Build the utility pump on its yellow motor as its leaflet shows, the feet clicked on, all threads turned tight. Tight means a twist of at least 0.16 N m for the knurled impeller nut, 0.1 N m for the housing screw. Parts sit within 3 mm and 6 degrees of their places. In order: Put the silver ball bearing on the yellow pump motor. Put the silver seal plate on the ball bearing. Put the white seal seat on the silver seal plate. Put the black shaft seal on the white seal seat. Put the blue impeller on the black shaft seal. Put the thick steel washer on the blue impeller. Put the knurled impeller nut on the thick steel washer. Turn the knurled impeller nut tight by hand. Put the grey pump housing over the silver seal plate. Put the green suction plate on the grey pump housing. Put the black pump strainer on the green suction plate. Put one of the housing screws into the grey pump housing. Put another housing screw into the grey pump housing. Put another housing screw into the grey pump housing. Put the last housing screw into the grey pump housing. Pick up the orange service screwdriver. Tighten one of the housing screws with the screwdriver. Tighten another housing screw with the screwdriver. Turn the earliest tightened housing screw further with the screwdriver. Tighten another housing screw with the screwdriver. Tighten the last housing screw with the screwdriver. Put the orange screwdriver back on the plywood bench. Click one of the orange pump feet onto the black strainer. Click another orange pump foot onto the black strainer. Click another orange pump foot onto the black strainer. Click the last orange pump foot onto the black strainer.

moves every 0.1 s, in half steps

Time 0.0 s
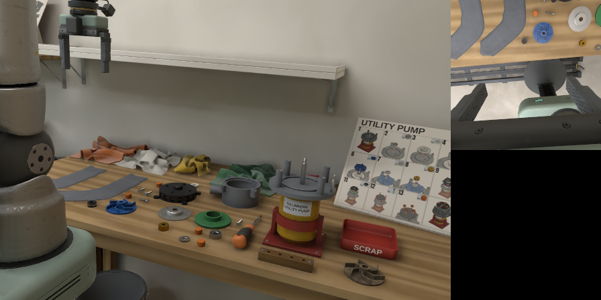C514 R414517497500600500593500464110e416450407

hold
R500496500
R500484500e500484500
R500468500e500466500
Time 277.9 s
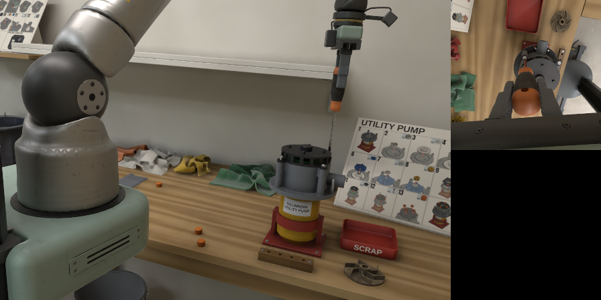C514 R568515474500600499498499400031e484448443

R499500503500390500500
R499500503500394500500
R501500502500412500500e504494487
R500500500500438500500
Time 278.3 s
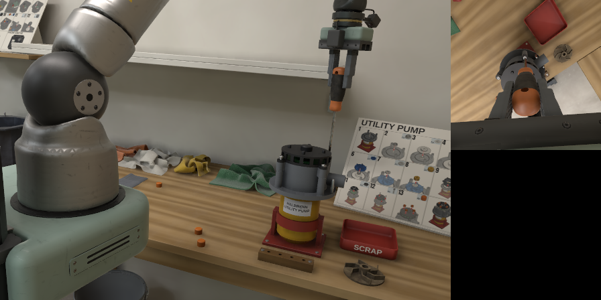C514 R568515474501600499564499423031e485446439

R498500501500466500500
hold
hold
hold
R500500500
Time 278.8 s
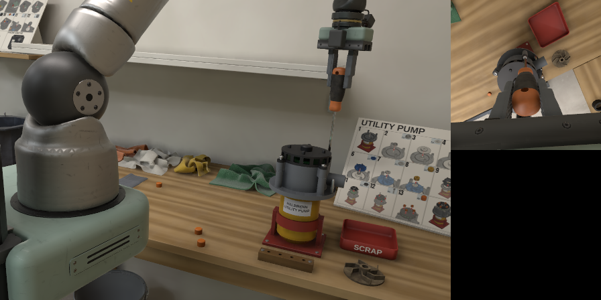C514 R568515474501600499571499429031e485446438

R500504500
R500510500
R498512501
R498508501
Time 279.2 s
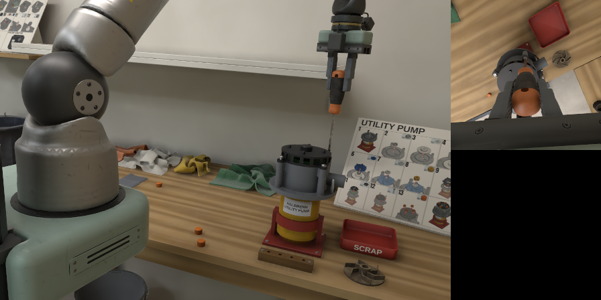C514 R568517474501600499571499429031e485446438

R500504500
hold
hold
R500504500500530500500
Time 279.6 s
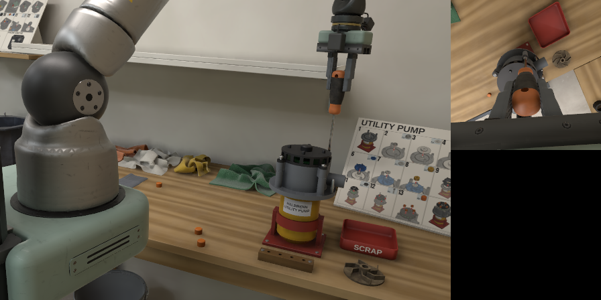C514 R568517474501600499569499427031e485446438

R500504500500560500500
R500504500500572500500
R502504499500574500500
R502504499500574500500
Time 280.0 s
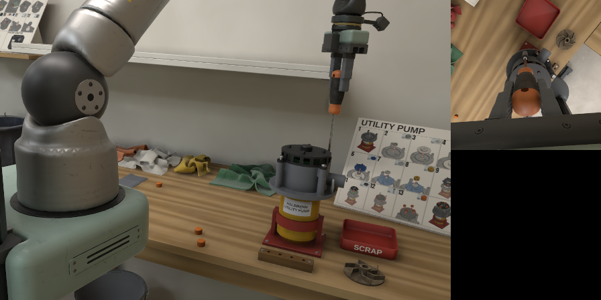C514 R568517474500600499522499403031e484447441

R502504499500574500500
R499504498500574500500e492512520
R499504498500572500500
R500504500500572500500
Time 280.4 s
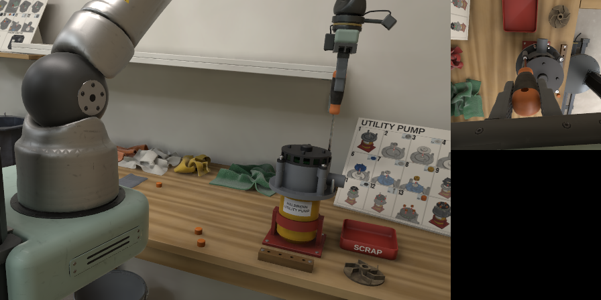C514 R568517474500600499469499405031e483449444

R500504500498574501500
R500504500498574501500
R499504498500572500500
R499504498500572500500
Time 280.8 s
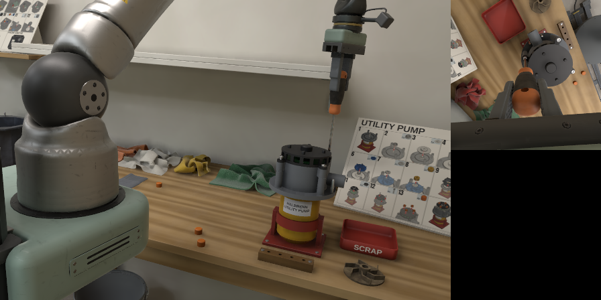C514 R568517473499600500424499435031e482451447

R499504498498574501500
R498504501498574501500e491514522
R497504499498574501500
R497502499498574501500
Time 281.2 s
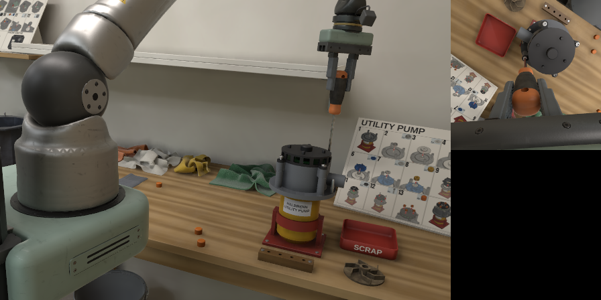C514 R568517473499600500401499484031e481453451

R497502499498574501500
R497502499498576501500
R500500500500488500500
hold
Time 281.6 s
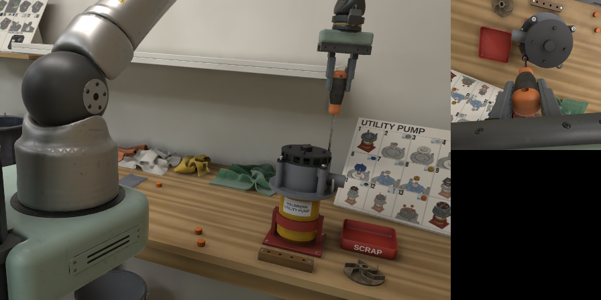C514 R567517473499600500400499500031e480454452

hold
hold
hold
R499502498500532500500
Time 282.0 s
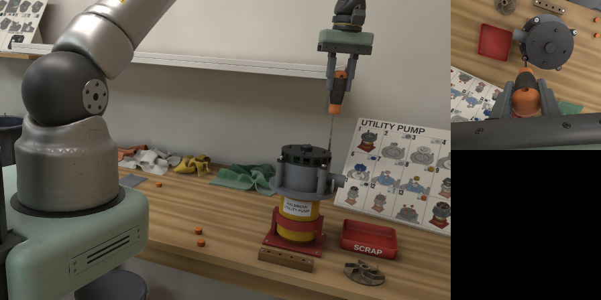C514 R567517473499600500400499500031e480454451

R499502498498562501500
R497504499498546501500
R499504498498518501500
hold
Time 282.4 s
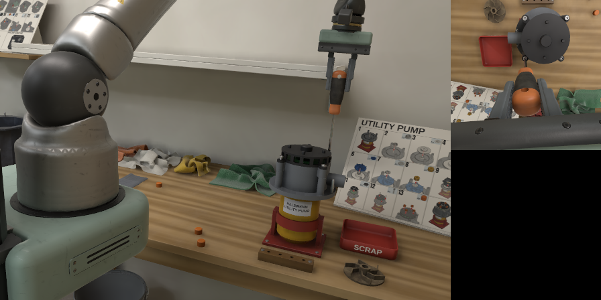C514 R567517473499600501404499528031e480455453

hold
R499504498498490501500
R499500498498478501500
R499484498498480501500
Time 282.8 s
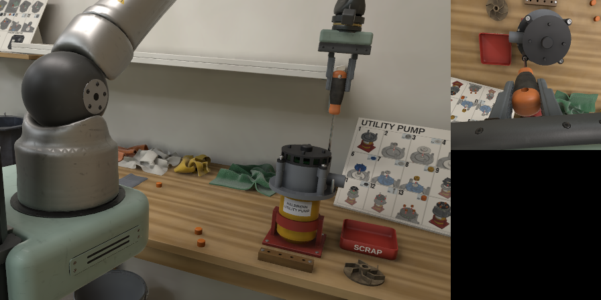C514 R567517473499600500402499521031e480454452

R499464498498480501500e502496495
R491454496500452500500
R484456495503416501500
R477464490503400501500
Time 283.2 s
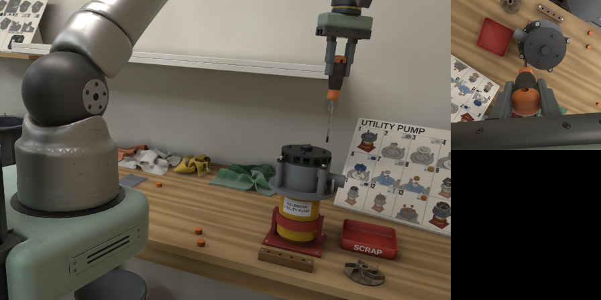C514 R565508472499600500403499474031e479450448

R473472487503396501500
R471480488502396499500
R473484487502396499500
R472486490500394500500e481472467
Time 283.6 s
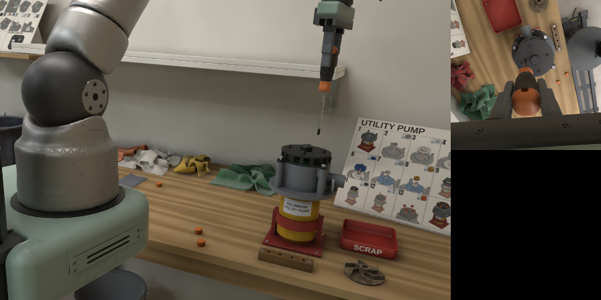C514 R559504469499600500451500413031e475442440

R474488489500394500500e484474468
R474490489503394501500e486474464
R476488488503396501500
R474490489502396499500
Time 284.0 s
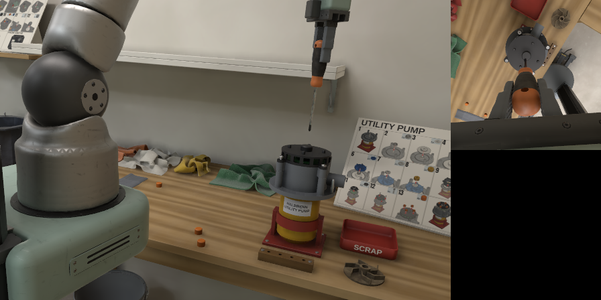C514 R553501467499600501528501404031e471436432

R472492490502394499500
R474492489502394499500
R476494488500394500500
R474496489500396500500
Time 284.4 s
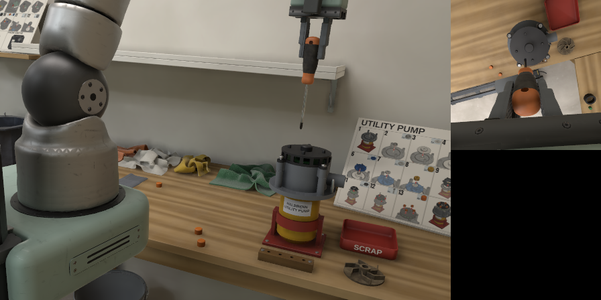C514 R547500464499600501589502454031e469431423

R472498490502396499500
R472500490504394498500
R473504487502394499500
R473512487501394497500
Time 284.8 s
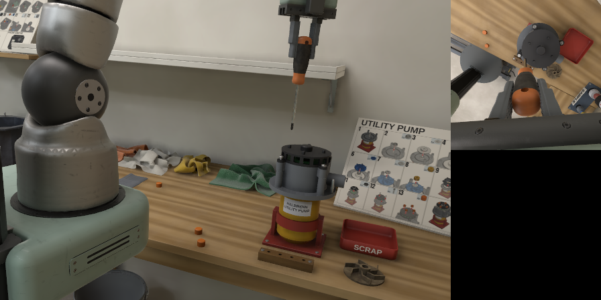C514 R541501462499600501595501532031e465428416

R474518489501396497500
R478524491502396499500
R483532493500396500500
R488536495500406500500
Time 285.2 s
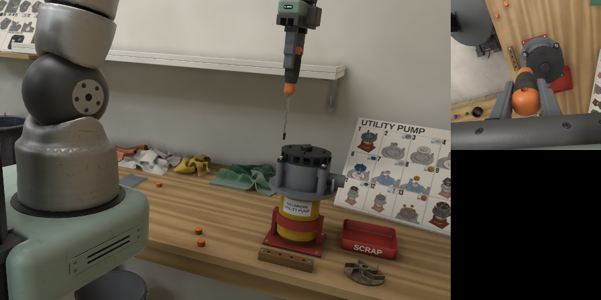C514 R537507460499600501545499589031e464427412

R492536497502424499500
R497534499502452499500
R499528498500480500500
R500516500500494500500
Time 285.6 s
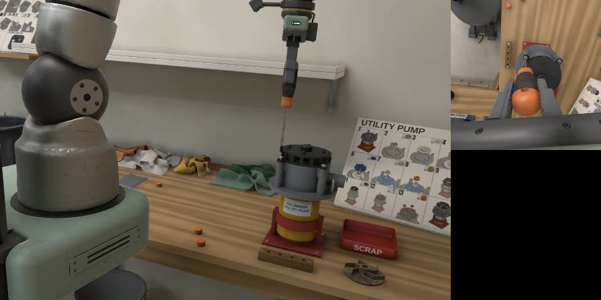C514 R536514460499600501516499599031e465427412

hold
hold
R500502500501500497500
R501506502501502497500
R501506502
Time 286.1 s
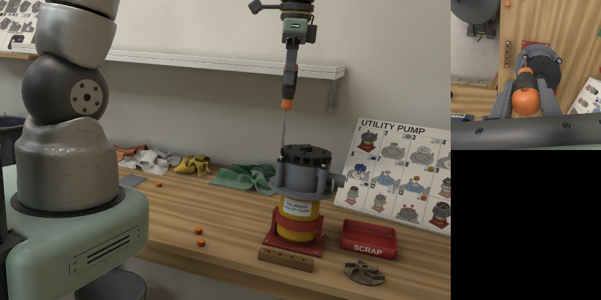C514 R536514460500600502516498599031e464427412

hold
R499506498
R499512498
hold
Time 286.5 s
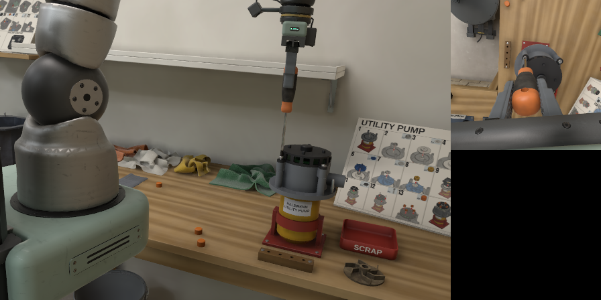C514 R536516460500600502517498599031e465427412

R501506502
hold
hold
R501506502499548498500e492502511
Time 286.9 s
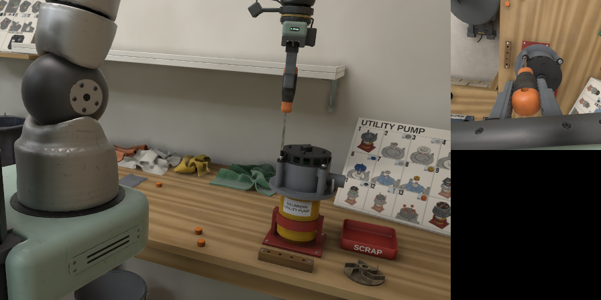C514 R536516460500600502521498598031e465427412

R501506502500598500500
R501506502500616500500
R503506501500618500500
R503506501500618500500
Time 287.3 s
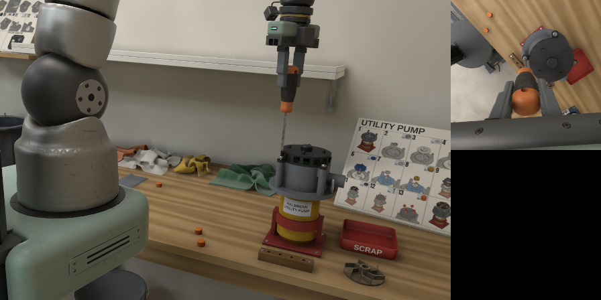C514 R536516460501600501588499547031e463427414

R503506501499618498500
R503504501499618498500
R503504501500618500500
R504504500500618500500
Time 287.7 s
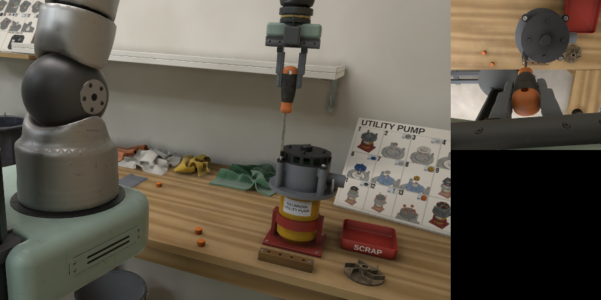C514 R537516460501600500592499462031e462428417

R504504498499620498500
R502504499499620498500e490504521
R504504498499618498500
R502504499499618498500
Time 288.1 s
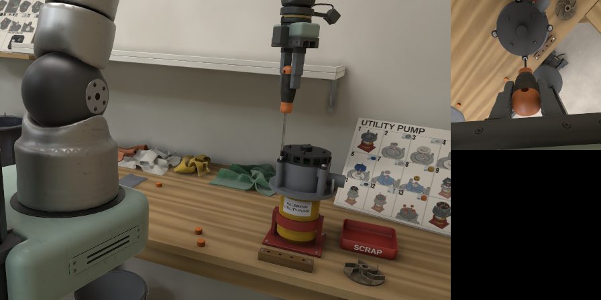C514 R537516460500600499528499404031e461429421

R503504496499618498500
R501504497499618498500
R501504497499618498500e486506525
R501504497499618498500
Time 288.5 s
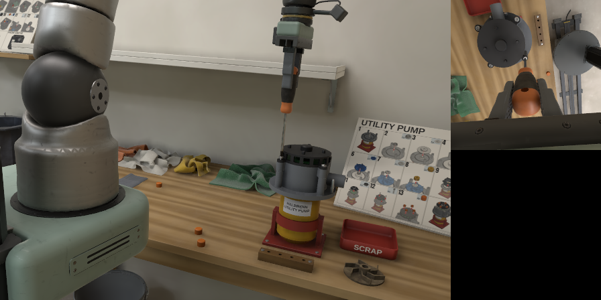C514 R537516460499600499444499417031e459430425

R499504498499618498500
R499504498500618500500
R499504498500618500500
R500504500500618500500e481516537
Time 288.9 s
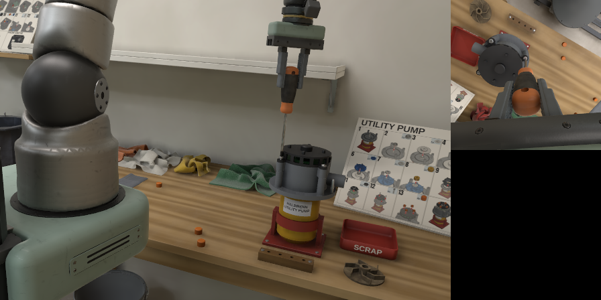C514 R537516459498600500402499481031e456431429

R498504501497618499500
R498504501497618499500
R498502501499610498500
R500494500500570500500
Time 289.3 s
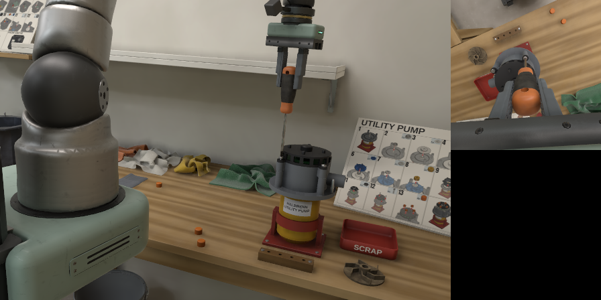C514 R536516459499600501426498567031e452435438

R500484500500518500500
R500486500499454498500
R502494499499406498500
R503500501500386500500
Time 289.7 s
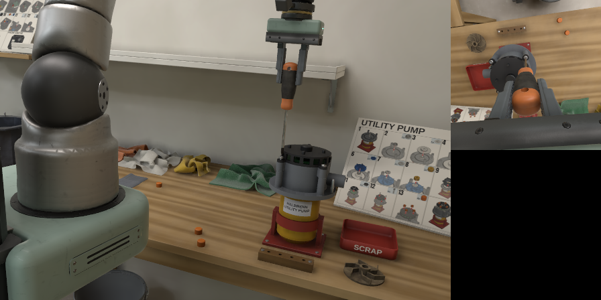C514 R536514460499600500408499540031e453433434

R502500499500382500500
R502498499500382500500
R503500501500384500500
R503500501500384500500
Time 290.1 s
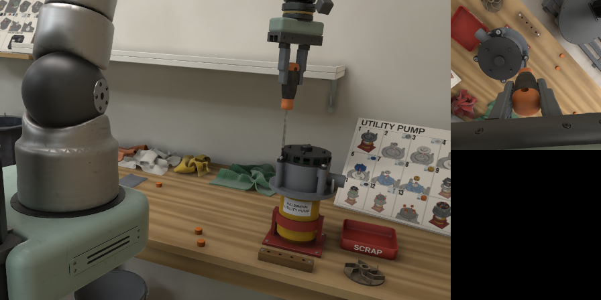C514 R537514460500600500417499444031e457430427

R501500502498382501500
R501500502498382501500
R501500502500382500500
R498500501500382500500e504494487
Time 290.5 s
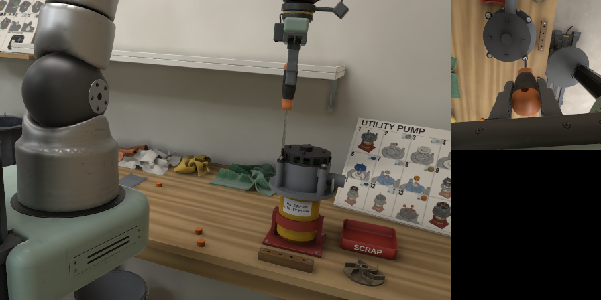C514 R537514460500600499492499400031e460429422

R498500501500384500500
R500502504500382500500
R501500502500382500500
R498498501500382500500
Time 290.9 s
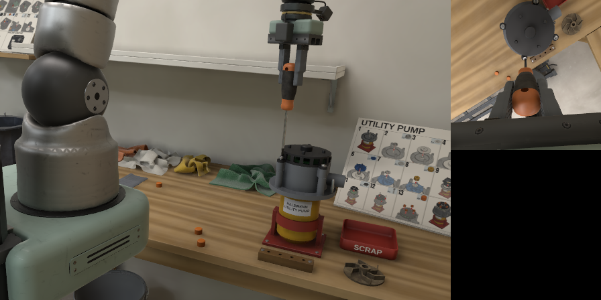C514 R537514460501600499572499431031e461428419

R498500501499384498500
R498500501499382498500
R498500501500382500500
R497500499498382501500
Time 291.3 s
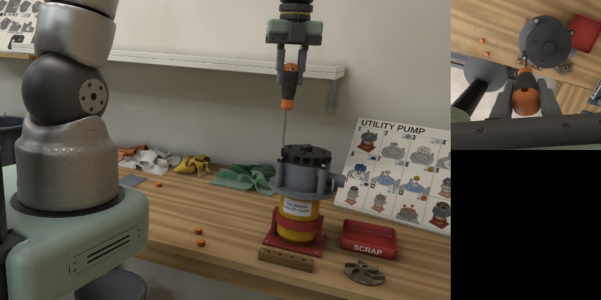C514 R536515461502600501599498513031e462427415

R499500498500386500500
R497500499500404500500
R497500499500430500500
R500500500500462500500
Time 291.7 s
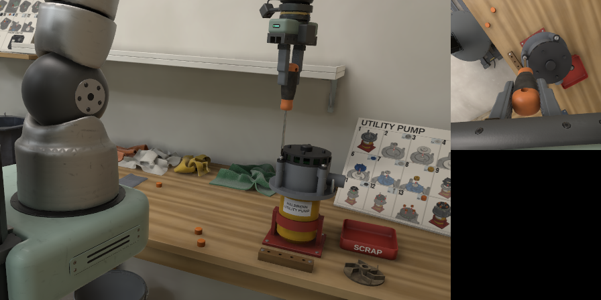C514 R536515460501600501572498569031e463427413

R502500499500486500500
hold
hold
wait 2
R498500501
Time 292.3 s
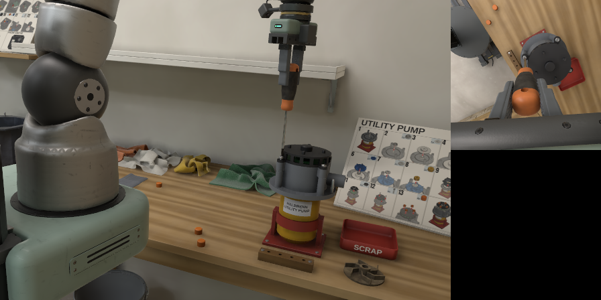C514 R536515460501600501570498571031e463427413

R498502501
hold
hold
hold
R499508498498502501500
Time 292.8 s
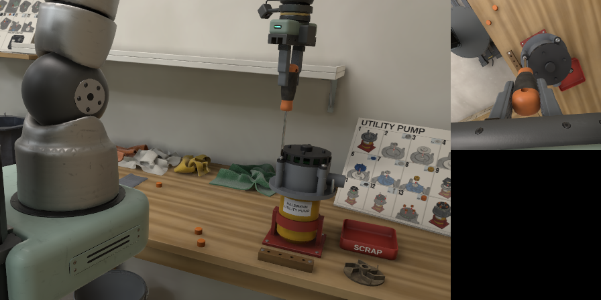C514 R536515460501600501570498571031e463427413

R499514498498506501500
R502510499500528500500
R502506499500554500500
R503506501498584501500e496506518
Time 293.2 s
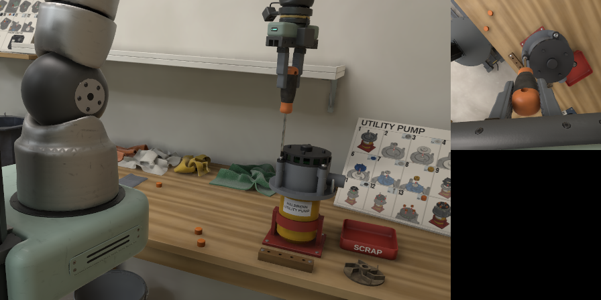C514 R536516460501600501584498555031e463427414

R503506501498608501500
R503506501498618501500
R502506499500620500500
R502506499500618500500
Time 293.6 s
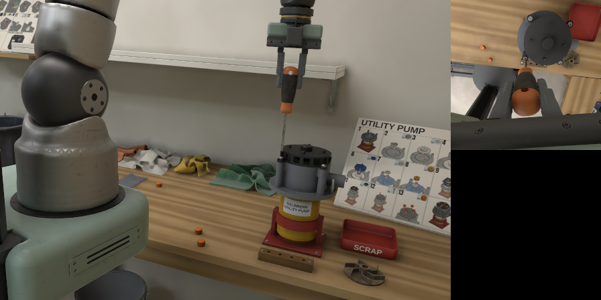C514 R537516460501600500599499485031e462428417

R502506499498618501500
R502506499498620501500
R501506497498620501500e490506523
R500506496499620498500
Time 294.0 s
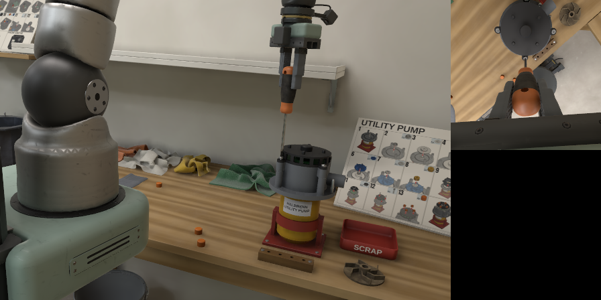C514 R537516460500600499540499408031e461429421

R501506497497620499500
R501506497498620501500
R501506497498618501500
R498506496498618501500
